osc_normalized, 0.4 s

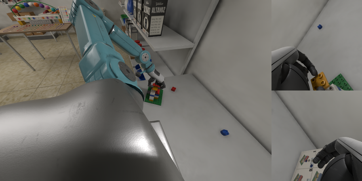R 469 -301 237, 0 0 -100, 96 29 0, 51, tips 15 14 124, 21 80 125, 4 79 125. L 304 447 143, 0 0 -100, -88 47 0, 16, tips 16 -24 108, 18 -66 108, 6 -45 63. Base. Head 78 49. Camera 90 76 584, 14 65 -75, 98 -21 0

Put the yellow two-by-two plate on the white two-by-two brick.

[0.000, 0.000, 0.000, 0.000, 0.000, 0.000, -0.07, 0.000, 0.000, 0.000, 0.000, 0.000, 0.000, 0.000, 0.000, 0.000, -0.042, 0.042, -0.139, 0.000, 0.000, 0.000, 0.98, 0.000, 0.000, 0.000, 0.000, 0.000, 0.000, 0.000, 0.000, 0.000, 0.000, 0.000, 0.000, 0.000, 0.000]
